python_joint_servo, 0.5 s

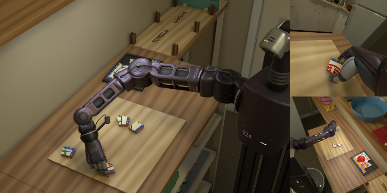R joints 83 72 -108 66 142 -68 -74, 430 -392 28, -24 17 -96, 57 82 0, 38, tips 12 5 104, 13 74 106, 6 36 62, -8 33 56, -18 33 50. Torso joints 658. Base. Camera 1084 434 1138, -57 -55 -60, -70 72 1
arm.servo_j([1.448, 1.252, -1.885, 1.151, 2.479, -1.193, -1.289])
arm.gripper.move(0.038)
arm.move_thumb(0.012, 0.005, 0.104)
arm.move_index(0.013, 0.074, 0.106)
arm.move_middle(0.006, 0.036, 0.062)
arm.move_ring(-0.008, 0.033, 0.056)
arm.move_little(-0.018, 0.033, 0.050)
torso.move(0.658)
base.move(0.000, 0.000, 0.000)

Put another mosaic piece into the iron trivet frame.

arm.servo_j([1.441, 1.250, -1.884, 1.148, 2.482, -1.189, -1.294])
arm.gripper.move(0.013)
arm.move_thumb(0.013, 0.022, 0.103)
arm.move_index(0.014, 0.056, 0.105)
arm.move_middle(0.006, 0.036, 0.059)
arm.move_ring(-0.008, 0.033, 0.053)
arm.move_little(-0.018, 0.033, 0.049)
